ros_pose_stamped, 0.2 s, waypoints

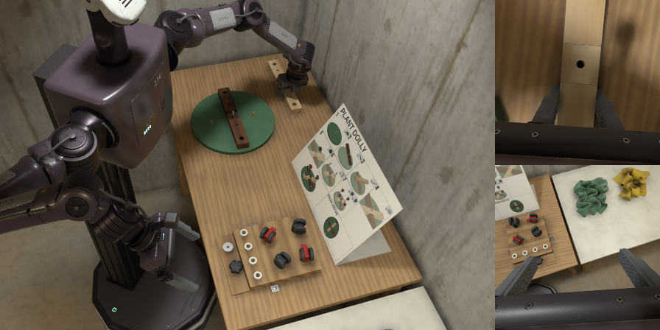R 391 -311 445, 60 24 -76, 40 -91 3, 110. L 302 695 20, -20 25 -95, 78 63 0, 44. Base. Camera 650 -731 1393, -21 58 -79, 93 37 3
right_pose: {position: {x: 0.3905, y: -0.3113, z: 0.4451}, orientation: {x: -0.917, y: -0.200, z: -0.342, w: 0.057}}
right_gripper: {position: 0.1100}
left_pose: {position: {x: 0.3016, y: 0.6954, z: 0.0200}, orientation: {x: -0.427, y: -0.890, z: -0.069, w: 0.145}}
left_gripper: {position: 0.0436}
base: {forward: 0.0000, left: 0.0000, turn_left: 0.000}

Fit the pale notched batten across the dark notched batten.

right_pose: {position: {x: 0.3906, y: -0.3113, z: 0.4450}, orientation: {x: -0.916, y: -0.199, z: -0.342, w: 0.058}}
left_pose: {position: {x: 0.3015, y: 0.6952, z: 0.0200}, orientation: {x: -0.427, y: -0.890, z: -0.069, w: 0.146}}
left_gripper: {position: 0.0334}
base: {forward: 0.0001, left: 0.0000, turn_left: 0.000}
